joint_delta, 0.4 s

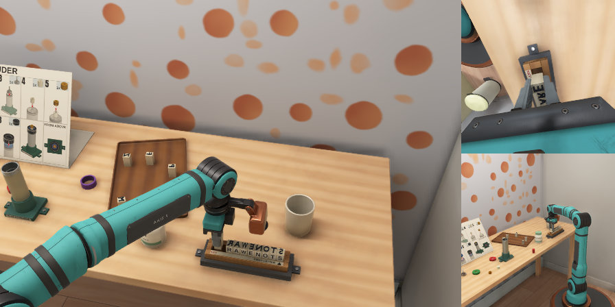R joints 71 -4 103 0 81 58, 241 -520 83, -1 0 -100, 78 -62 -1, 22. Camera -550 -185 1118, 69 -33 -65, -44 -90 -1

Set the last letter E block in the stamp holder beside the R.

R503503503500494497478
